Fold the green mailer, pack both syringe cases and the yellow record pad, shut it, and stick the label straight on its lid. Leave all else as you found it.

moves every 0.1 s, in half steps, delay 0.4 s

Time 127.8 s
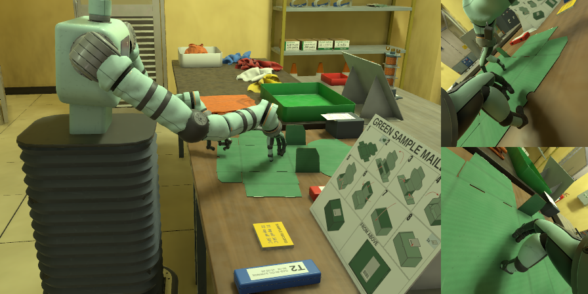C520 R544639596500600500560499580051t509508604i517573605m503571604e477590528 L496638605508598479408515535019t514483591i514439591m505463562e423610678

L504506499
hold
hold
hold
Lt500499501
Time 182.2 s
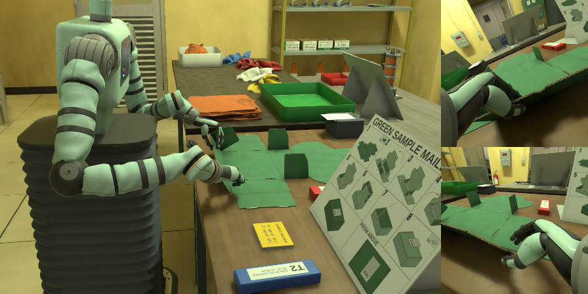C520 R500633530492571570599500511034t513516604i518563605m504563605e411603474 L493628592525589462404519481005t513475604i518458605m504455605e417618661

Lt505470484i498520488
hold
hold
R525488517e529510512
R551480531500502500500e558516520
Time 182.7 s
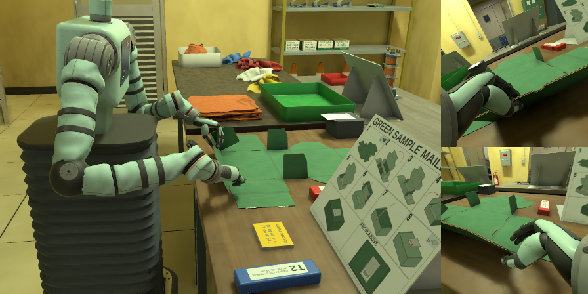C520 R500633530492571570599500511034t513516604i518563605m504563605e411603474 L493628592525589462404519481000t512469603i518460604m505456604e417618661

R562472536e569510517
R560466537e570504516
R551466548e563506523
R536472563
R516482573
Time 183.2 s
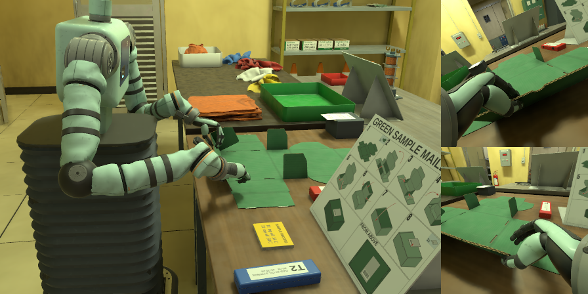C520 R504631533492571570599500511035t513515604i518563605m504563605e417604476 L493628592525589462404519481000t512469603i517460604m506457603e417618661

R498490578t502501500 Lt506470483i498521487
R479500574t502501501
R462512566t503501501
R447520551
R443522537t502500500e449524528
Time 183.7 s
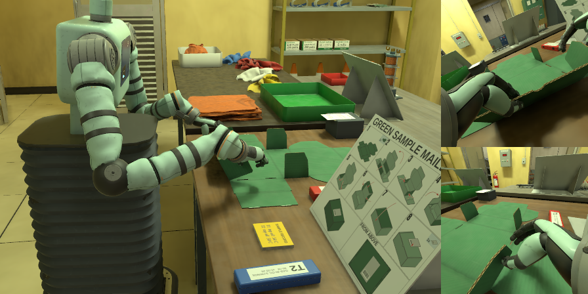C520 R518624548492571570599500510035t511515604i518563605m504563605e433607483 L493628592525589462404519481000t512469603i517460604m506457603e416618661

R463514520
Rt500499500
Rt500498500
Rt499498500
hold
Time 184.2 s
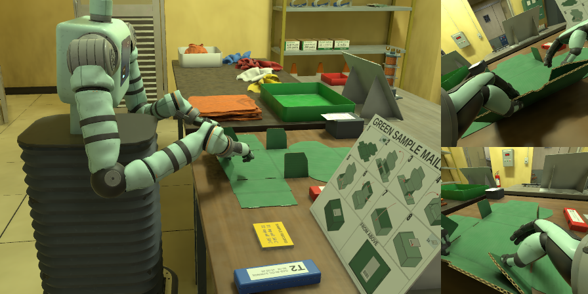C520 R508628564493571570600500510033t514517605i518563605m504563605e426613493 L493628592525589462404519481000t513469603i518460604m506457603e416618661

hold
hold
Rt498498499
R497498499 Lt507470483
R497500499
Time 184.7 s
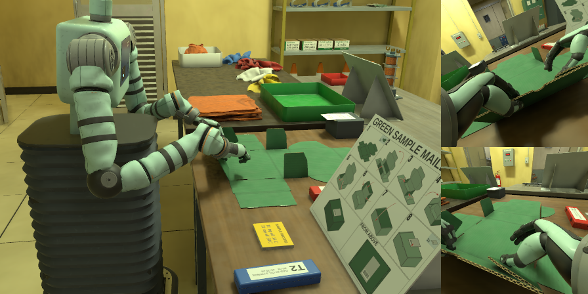C520 R506629565493571570599500510034t514516605i518563605m504563605e425614493 L493628592525589462404519481000t513469603i518460604m506457603e416618661

hold
hold
R532482477
R565466450t498497501
R559470426t499499501
R534484409t500502500i500499500m500499500e511466447
